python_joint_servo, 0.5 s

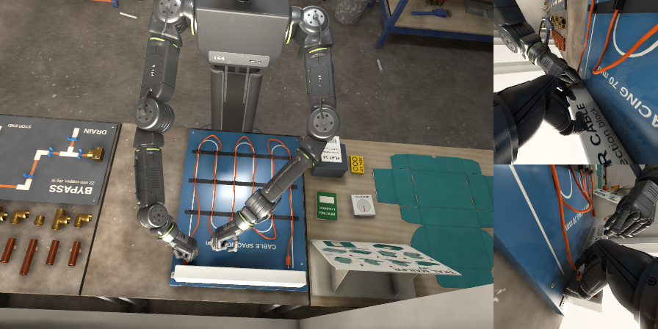R joints 61 10 -66 21 114 -42 -125, 703 -120 40, 59 2 -81, -2 100 1, 0, tips 17 30 88, 16 43 90, 6 38 53, -8 36 47, -19 35 43. L joints 72 14 -102 55 92 -11 -68, 683 -6 87, 71 0 -70, 0 100 0, 13, tips 14 -21 91, 15 -57 91, 5 -37 62, -8 -34 55, -18 -33 50. Torso joints 781. Base. Camera 915 -16 1137, -46 6 -89, -4 100 9
right.servo_j([1.062, 0.181, -1.145, 0.373, 1.994, -0.737, -2.179])
right.gripper.move(0.000)
right.move_thumb(0.017, 0.030, 0.088)
right.move_index(0.016, 0.043, 0.090)
right.move_middle(0.006, 0.038, 0.053)
right.move_ring(-0.008, 0.036, 0.047)
right.move_little(-0.019, 0.035, 0.043)
left.servo_j([1.250, 0.243, -1.783, 0.966, 1.613, -0.186, -1.195])
left.gripper.move(0.013)
left.move_thumb(0.014, -0.021, 0.091)
left.move_index(0.015, -0.057, 0.091)
left.move_middle(0.005, -0.037, 0.062)
left.move_ring(-0.008, -0.034, 0.055)
left.move_little(-0.018, -0.033, 0.050)
torso.move(0.781)
base.move(0.000, 0.000, 0.000)

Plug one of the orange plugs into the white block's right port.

right.servo_j([1.032, 0.285, -1.198, 0.590, 1.939, -0.674, -2.031])
right.gripper.move(0.001)
right.move_thumb(0.016, 0.038, 0.086)
right.move_index(0.018, 0.035, 0.087)
right.move_middle(0.005, 0.038, 0.053)
left.servo_j([1.255, 0.246, -1.791, 0.973, 1.603, -0.181, -1.178])
